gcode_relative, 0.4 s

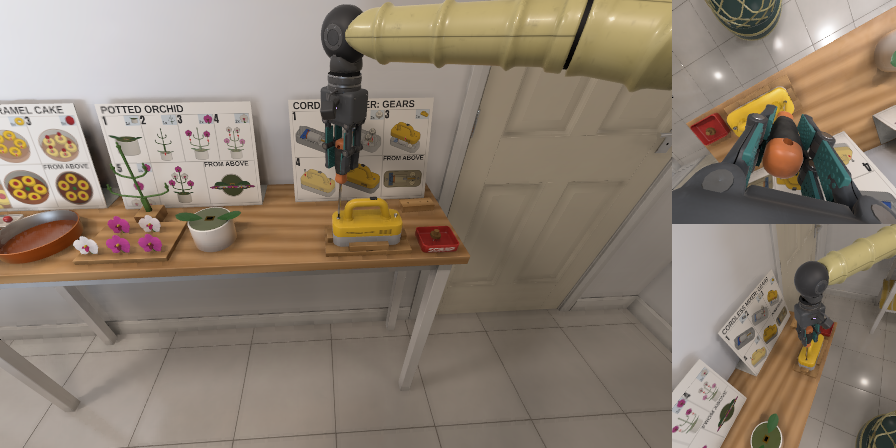R 721 91 237, 0 2 -100, 53 85 1, 30. Camera 135 13 515, 78 12 -61, 16 -99 0

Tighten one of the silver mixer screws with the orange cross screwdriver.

G91 G1 X-2.6 Y1.7 Z0.1 A-0.3 B0.5 C-46.8 S21.3
